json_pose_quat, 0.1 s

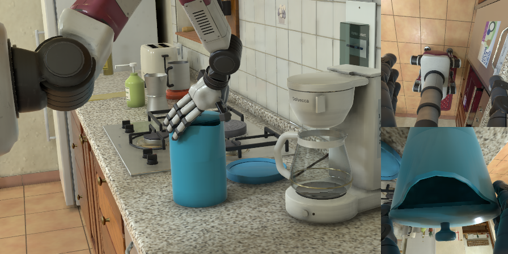R 473 -581 203, 58 15 -80, -25 97 0, 126, tips 0 -84 140, 23 74 146, 0 79 143, -23 77 145. L 456 -61 299, 0 0 -100, 0 -100 0, 126, tips 0 76 145, 23 -74 147, 0 -74 147, -23 -74 147. Camera -1009 -180 587, 94 -24 -25, -26 -96 -5
{"right": {"position": [0.473, -0.581, 0.203], "rotation": [0.315, -0.122, 0.941, 0.039], "gripper": 0.126, "thumb": [0.000, -0.084, 0.140], "index": [0.023, 0.074, 0.146], "middle": [0.000, 0.079, 0.143], "ring": [-0.023, 0.077, 0.145]}, "left": {"position": [0.456, -0.061, 0.299], "rotation": [0.000, 1.000, 0.000, 0.000], "gripper": 0.126, "thumb": [0.000, 0.076, 0.145], "index": [0.023, -0.074, 0.147], "middle": [0.000, -0.074, 0.147], "ring": [-0.023, -0.074, 0.147]}}

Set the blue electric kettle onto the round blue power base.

{"right": {"position": [0.473, -0.581, 0.202], "rotation": [0.315, -0.121, 0.941, 0.038], "thumb": [0.000, -0.073, 0.145], "index": [0.023, 0.068, 0.148], "middle": [0.000, 0.078, 0.144], "ring": [-0.023, 0.075, 0.145]}}
